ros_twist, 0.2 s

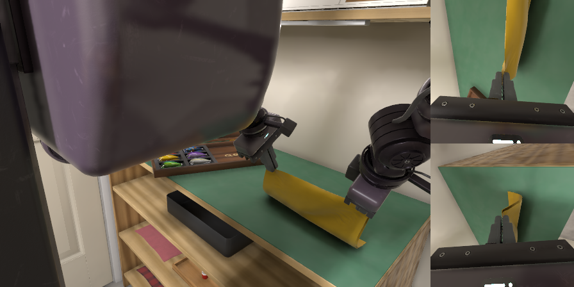R 423 -149 902, 50 24 -83, -86 8 -50, 2. L 445 73 901, 50 -6 -86, -86 8 -50, 2. Base. Camera -105 -283 1202, 66 66 -36, 71 -71 1

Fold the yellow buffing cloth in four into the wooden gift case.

right_twist: {linear: {x: -0.122, y: 0.013, z: -0.105}, angular: {x: -0.02, y: -0.10, z: 0.01}}
right_gripper: {position: 0.000}
left_twist: {linear: {x: -0.122, y: 0.010, z: -0.109}, angular: {x: 0.02, y: -0.11, z: 0.00}}
left_gripper: {position: 0.000}
cmd_vel: {linear: {x: 0.000, y: 0.000}, angular: {z: 0.00}}
